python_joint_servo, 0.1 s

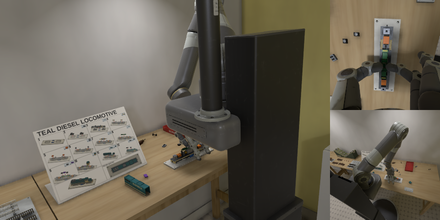R joints 40 53 30 137 -124 39 -103, 397 -97 58, 7 -17 -98, -99 -9 -6, 7, tips 0 -18 159, 30 96 176, 0 13 160, -30 94 176. Torso joints 962. Base. Camera -531 580 596, 82 -50 -29, -54 -84 -9
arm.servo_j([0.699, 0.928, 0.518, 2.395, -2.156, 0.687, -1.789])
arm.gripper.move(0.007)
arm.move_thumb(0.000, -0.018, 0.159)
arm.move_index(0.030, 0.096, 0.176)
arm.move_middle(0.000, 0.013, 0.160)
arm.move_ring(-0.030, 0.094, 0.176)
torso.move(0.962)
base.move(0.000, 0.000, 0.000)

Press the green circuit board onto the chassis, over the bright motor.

arm.servo_j([0.701, 0.928, 0.519, 2.398, -2.162, 0.687, -1.786])
arm.gripper.move(0.000)
arm.move_thumb(0.000, -0.011, 0.155)
arm.move_middle(0.000, 0.003, 0.155)
